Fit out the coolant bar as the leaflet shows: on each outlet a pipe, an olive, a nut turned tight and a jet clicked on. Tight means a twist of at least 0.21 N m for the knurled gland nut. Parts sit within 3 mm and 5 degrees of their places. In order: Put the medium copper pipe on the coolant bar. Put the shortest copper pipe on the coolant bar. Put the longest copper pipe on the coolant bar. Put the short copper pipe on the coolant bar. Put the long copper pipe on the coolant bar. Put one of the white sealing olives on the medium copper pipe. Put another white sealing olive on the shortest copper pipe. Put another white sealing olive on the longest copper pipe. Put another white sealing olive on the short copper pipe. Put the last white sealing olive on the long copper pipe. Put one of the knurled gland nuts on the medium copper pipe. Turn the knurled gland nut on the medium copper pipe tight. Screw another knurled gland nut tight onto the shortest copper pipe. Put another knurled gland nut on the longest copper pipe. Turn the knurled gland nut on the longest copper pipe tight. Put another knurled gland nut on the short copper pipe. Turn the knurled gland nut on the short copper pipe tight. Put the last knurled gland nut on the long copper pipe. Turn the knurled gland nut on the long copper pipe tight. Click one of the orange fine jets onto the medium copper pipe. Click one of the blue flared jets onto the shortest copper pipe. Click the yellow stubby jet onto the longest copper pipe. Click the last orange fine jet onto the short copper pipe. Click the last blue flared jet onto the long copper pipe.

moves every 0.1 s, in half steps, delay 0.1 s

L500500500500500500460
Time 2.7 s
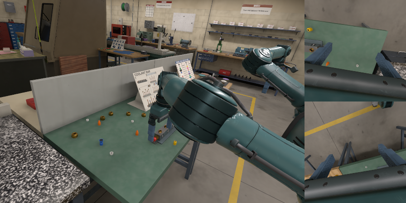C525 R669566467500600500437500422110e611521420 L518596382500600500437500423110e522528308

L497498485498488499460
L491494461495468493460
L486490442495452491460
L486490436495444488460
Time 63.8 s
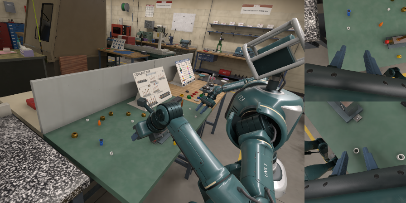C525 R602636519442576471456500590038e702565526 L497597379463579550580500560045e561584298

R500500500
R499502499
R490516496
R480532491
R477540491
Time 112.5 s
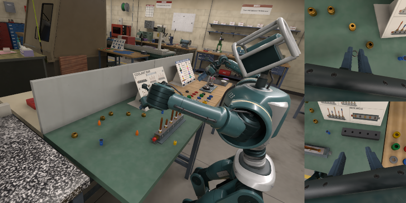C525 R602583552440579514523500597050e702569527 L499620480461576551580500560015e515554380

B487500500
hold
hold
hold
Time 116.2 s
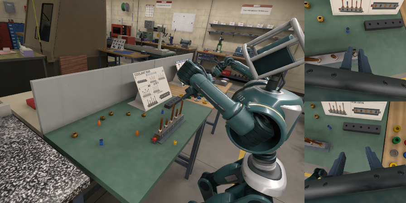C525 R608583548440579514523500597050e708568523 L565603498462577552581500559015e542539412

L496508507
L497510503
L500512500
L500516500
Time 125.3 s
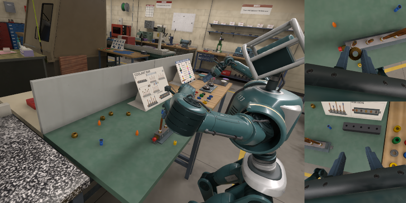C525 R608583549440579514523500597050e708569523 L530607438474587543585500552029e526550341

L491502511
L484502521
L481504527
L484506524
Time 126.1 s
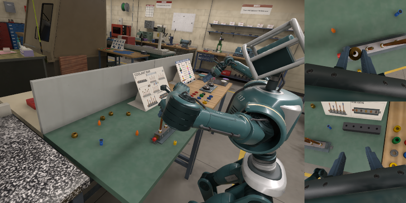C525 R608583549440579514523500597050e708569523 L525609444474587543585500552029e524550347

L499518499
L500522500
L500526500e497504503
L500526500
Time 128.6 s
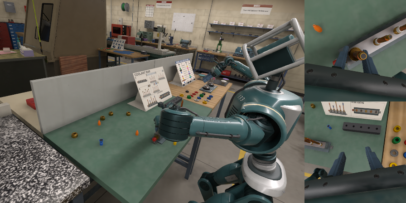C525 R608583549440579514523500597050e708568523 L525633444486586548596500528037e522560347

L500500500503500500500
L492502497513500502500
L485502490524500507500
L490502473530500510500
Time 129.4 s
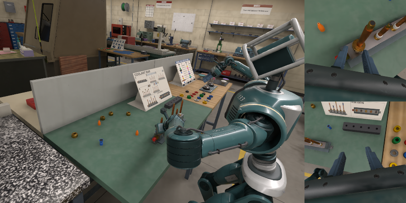C525 R608583548440579514523500597050e708568523 L526633439481572567596500528036e527569331

L489500575e468490579
L474498556501502499500e481488555
L470498512
L485498456
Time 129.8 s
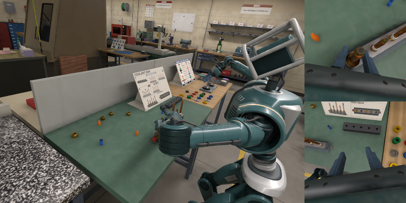C525 R608583549440579514523500597050e708568523 L525634449481572566596500528036e523568343

L510500424
L521500441
L526500486
L512502544
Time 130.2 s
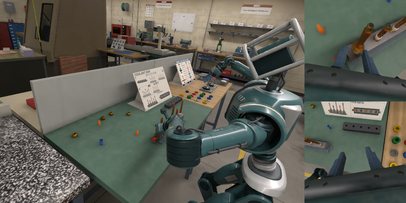C525 R608583548440579514523500597050e708569523 L526633439481572567596500528036e527569332

L489502575e468492579
L474500556e479486556
L470498512e498490510
L485498456e518496452
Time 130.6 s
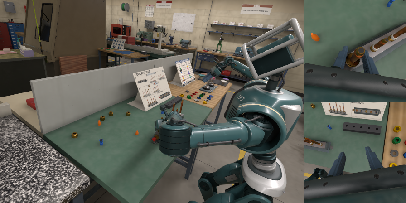C525 R608583549440579514523500597050e708568523 L525634449481572567596500528036e522568343

L510500424e531500423
L521500441e523504444
L526502486
L514502543
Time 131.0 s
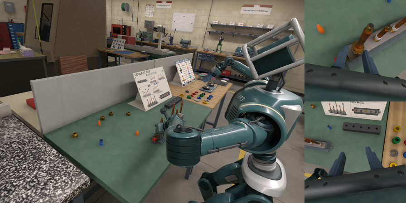C525 R608582548440579514523500597050e708568523 L526633439481572567596500528036e527568332

L489500575
L474500556
L470498512
L485498456
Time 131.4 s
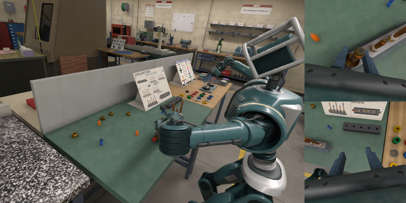C525 R608583549440579514523500597050e708568523 L525634449481572567596500528036e523569342

L510500424e531496423
L522502439
L526500486
L512500544
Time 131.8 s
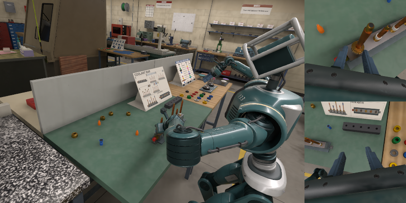C525 R608583548440579514523500597050e708568523 L526633439481572567596500528036e527568332

L489500575
L474500556
L470500512
L485500456e518494455
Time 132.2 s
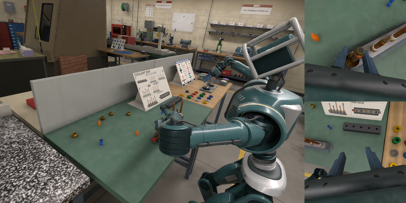C525 R608583549440579514523500597050e708568523 L525633449481572567596500528036e523569342

L510500424e531496423
L521500441
L526500486
L515502544
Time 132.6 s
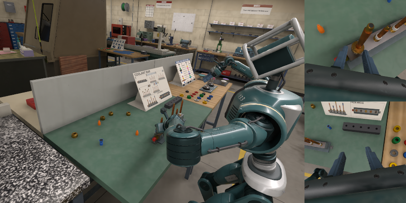C525 R608582548440579514523500597050e708568523 L526633439481572567596500528036e527568332

L489500575
L474500556
L470498512
L485498456e518492455
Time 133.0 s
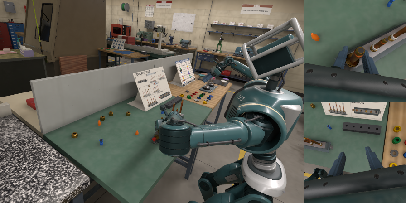C525 R608583549440579514523500597050e708568523 L525634449481572566596500528036e522569343

L510500424e531496423
L522502439
L526502486
L513502545
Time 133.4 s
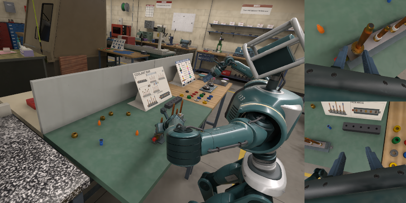C525 R608582548440579514523500597050e708568523 L526633439481572567596500528036e527568332

L489500575
L474498556
L470498512e498486510
L485498456
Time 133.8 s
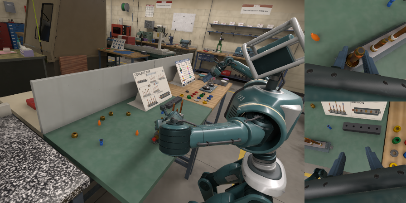C525 R608583549440579514523500597050e708568523 L525633449481572567596500528036e522568343

L512500424
L522502439
L527502485
L512502544
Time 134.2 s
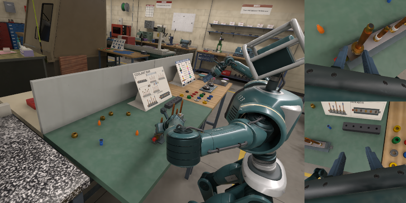C525 R608583548440579514523500597050e708569523 L526633439481572567596500528036e527569332

L489500575e469492583
L474498556e479484556
L470498509
L487500455
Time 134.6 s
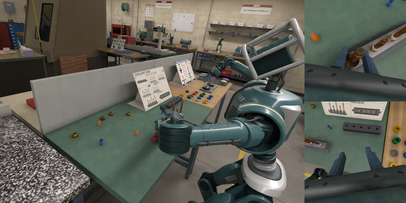C525 R608583549440579514523500597050e708568523 L525633449481572567596500528036e522568343

L511502425
L522504439
L527502485
L518500527e485498534
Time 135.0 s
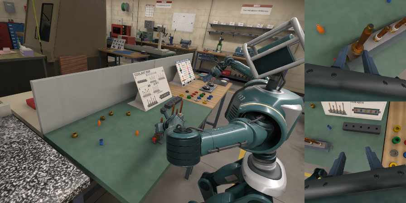C525 R608583548440579514523500597050e708568523 L526633439481572567596500528036e527569332

L499500545499498501500e478494552
L490498530500486500500e485504539
L489500503501474499500e494514514
L493500490501478499500
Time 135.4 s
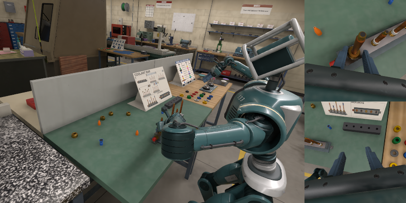C525 R608583548440579514523500597050e708569523 L527633445477572565595500533036e524569339

L496498493501490501500
L499500499
L500500500500500500500
L500500500
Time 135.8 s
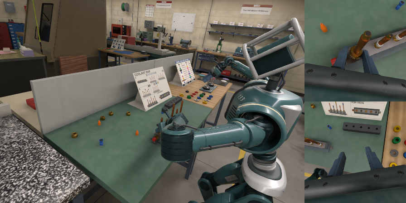C525 R608583549440579514523500597050e708568523 L526633443471572563591500542036e524571339

hold
L500500500500500500464
hold
hold
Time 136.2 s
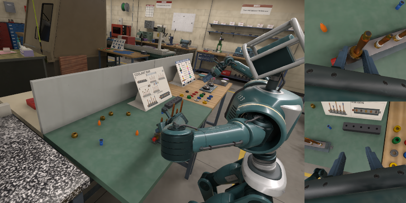C525 R608583549440579514523500597050e708568523 L526633443471572563591500542034e524571339

L497500500
L497500500500502500500
L499500501500516500500
L500502500499532501500
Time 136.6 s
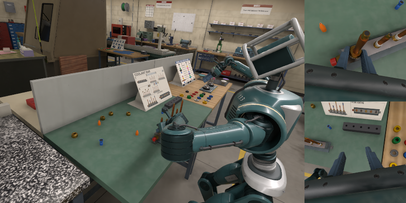C525 R608583549440579514523500597050e708568523 L526633443472572563591500541029e524570339

L503502500499540501500
L501502501499538501500
L501500501500524500500
hold
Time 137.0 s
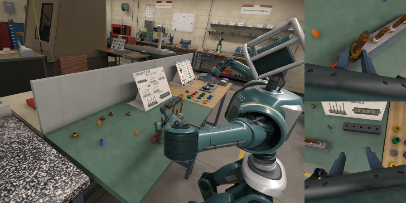C525 R608583548440579514523500597050e708568523 L526633443488572568598500518029e525566336

hold
hold
hold
L501502501499518501500e500490503
L501502501499532501500e500484503
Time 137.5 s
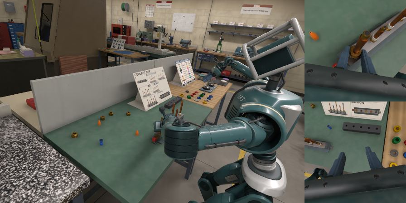C525 R608583548440579514523500597050e708568523 L526633443490572569599499514028e525566336

L501502501501524501500
L501500501500510503500
hold
hold
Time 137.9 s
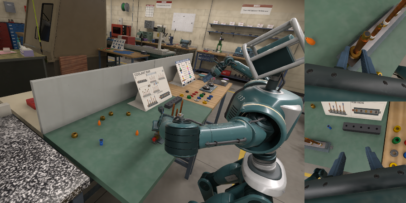C525 R608583549440579514523500597050e708568523 L526633444500572570600499501029e525564336

L500500500500504503521
hold
hold
hold
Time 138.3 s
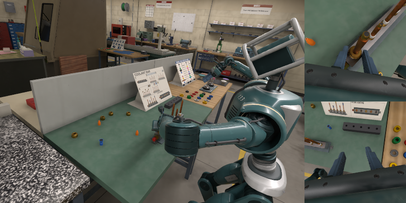C525 R608583549440579514523500597050e708568523 L526633444500572570600500500040e525563336

hold
hold
L500498497
L500476480e513504470
L501450463500498500500e528506442
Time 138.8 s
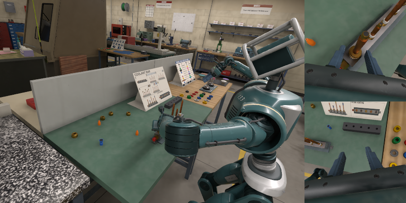C525 R608583549440579514523500597050e708568523 L526633443500572569600500499050e526563336

L499422462501492499500e533494440
L496404476500486500500
L489396503500482500500
L481402529500480500500
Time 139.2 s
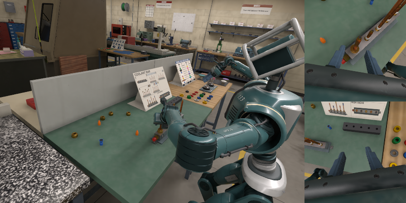C525 R608583548440579514523500597050e708568523 L525616437495572569600501506050e532562325

L467426558501478499500
L455452580501476499500e470450584
L446480594500474500500e467454601
L442498595501474501500e472468608
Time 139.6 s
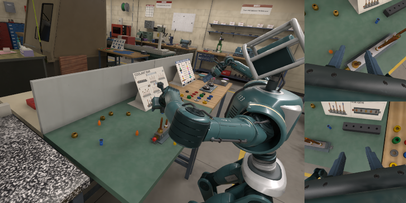C525 R608583548440579514523500597050e708569523 L518602450484572568597500523050e528554335

L439514592501474501500
L438526588501474501500
L437538584501472501500
L435546580501472501500e491520600
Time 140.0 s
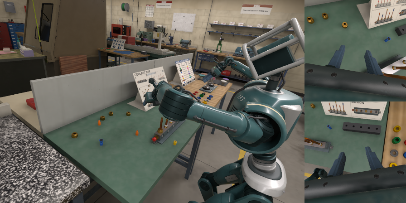C525 R608583549440579514523500597050e708568523 L505605469471572564591500541050e522550357

L434552575501474501500e497526598
L434558570501476501500e501538596
L434562567501476501500e507546593
L435564566501476501500e514552595
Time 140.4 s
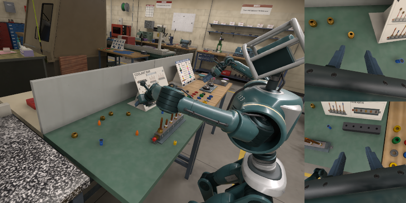C525 R608583549440579514523500597050e708568523 L491617485460571557582500557050e521555378

L438568563501478501500e521558596
L443570559501480501500
L456566543501484501500
L471558525499488501500
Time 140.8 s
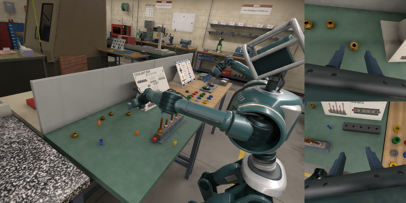C525 R608583549440579514523500597050e708569523 L479630498451571551572500569050e525567398

L484536510499494501500
L494514503
hold
hold
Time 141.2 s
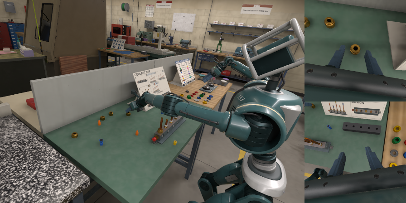C525 R608583549440579514523500597050e708569523 L476636500449571549569500572050e529574406

hold
L491520508
L484538518
L484548521
L486540517
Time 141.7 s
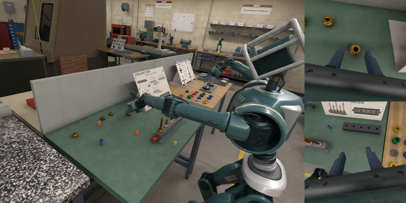C525 R608583548440579514523500597050e708569523 L475640502449571549570500572050e531578409

L491524508
hold
hold
hold
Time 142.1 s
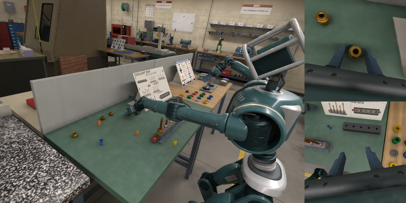C525 R608583549440579514523500597050e708569523 L473645504449571549570500572050e536585414

L500500500500498500460
L500500500500498500460
L500500500500500500460
L500500500500500500461
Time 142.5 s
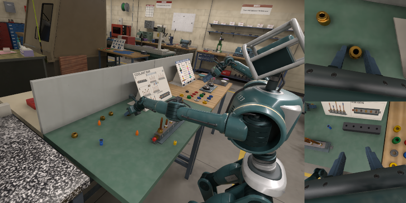C525 R608583549440579514523500597050e708569523 L473646504449571549569500572039e536585414

hold
hold
L500496500
L509472494
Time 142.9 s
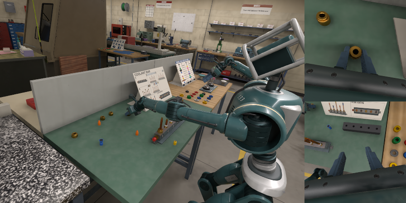C525 R608583549440579514523500597050e708569523 L473646504449571549569500572029e536585414

L520444486501498501500
L540428472500494500500
L559430460500492500500
L569432453500490500500
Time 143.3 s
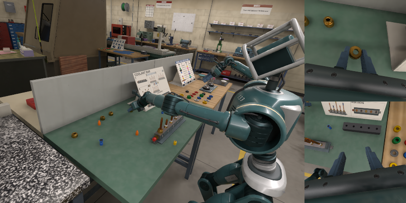C525 R608583549440579514523500597050e708569523 L479634500447570547567500574029e530574407

L573434449501488499500e482422450
L573434449500488497500
L574434447499488499500
L574434447499486499500
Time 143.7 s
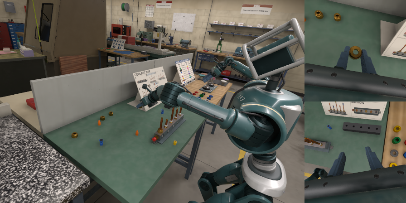C525 R608583549440579514523500597050e708569523 L494620490444570543561500579029e525558396

L573436449500486500500
L574436450500486500500e510444473
L577438447499486499500e514444478
L580442445499486499500e517448483
